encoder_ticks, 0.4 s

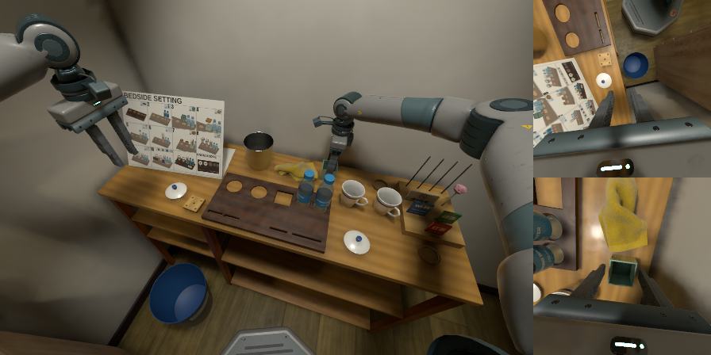R joints 87 37 -105 75 -88 73 -31, 710 -296 56, 0 0 -100, 94 -35 0, 78. L joints 90 55 -74 107 94 -105 117, 573 336 277, 0 0 -100, -90 44 0, 37. Torso joints 725. Base. Camera 136 -4 649, 67 -5 -74, -7 -100 0
3039,2464,854,2897,1049,2881,1692,78,3070,2672,1205,3263,3119,854,3375,37,725,0,0,2048

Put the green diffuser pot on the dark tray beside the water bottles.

3023,2461,852,2889,1040,2865,1691,78,3070,2672,1205,3263,3119,854,3375,37,725,0,0,2048
